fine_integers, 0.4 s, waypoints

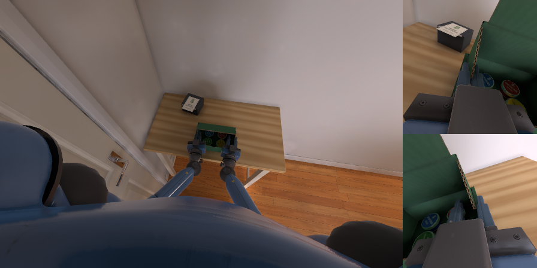R 526 -85 94, 98 -5 -19, -7 -99 -8, 28. L 523 111 94, 98 9 -20, 11 -99 8, 6. Base. Camera 95 13 875, 48 9 -87, 19 -98 0
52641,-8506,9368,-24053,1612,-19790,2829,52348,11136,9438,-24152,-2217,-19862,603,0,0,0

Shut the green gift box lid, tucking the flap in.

48372,-8414,11488,-24576,361,-19231,4529,52331,11118,9456,-24106,-2228,-19904,340,-14,13,0
